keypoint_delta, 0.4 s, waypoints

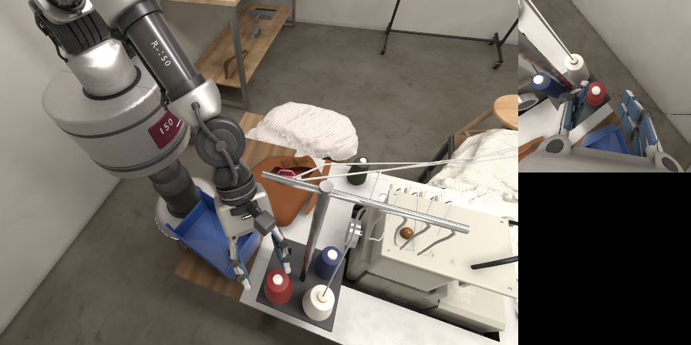R -33 503 129, 19 84 -51, -94 0 -35, 64. Camera 810, -7 83 56, 100 8 0

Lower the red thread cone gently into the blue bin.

R521568485
